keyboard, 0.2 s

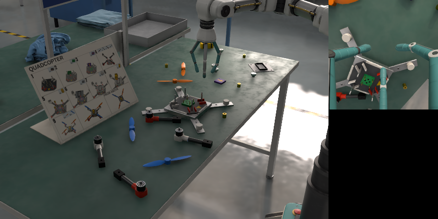R 176 702 1597, 0 100 -1, 79 0 -61, 61, tips 0 -37 199, 32 18 199, -32 18 199. Base. Camera 817, 0 49 87, 100 0 0

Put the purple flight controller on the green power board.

> d29 f3 w45 e1 x1
